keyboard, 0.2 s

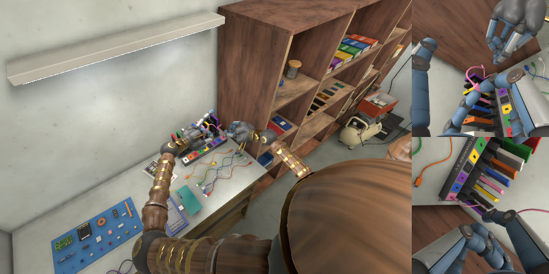R 115 831 804, -59 49 64, -14 -85 52, 0, tips 0 33 116, 18 0 179, 1 -8 151, -17 0 179. L -12 761 740, 60 32 73, 78 0 -63, 6, tips 0 12 161, 115 0 177, 0 -13 162, -116 0 177. Base. Camera 1020, -2 74 67, 100 3 0

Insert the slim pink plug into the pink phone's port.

R> d1 r41 s18 k1 q4 j2 L> d21 f3 w15 k2 e2 j1 x6
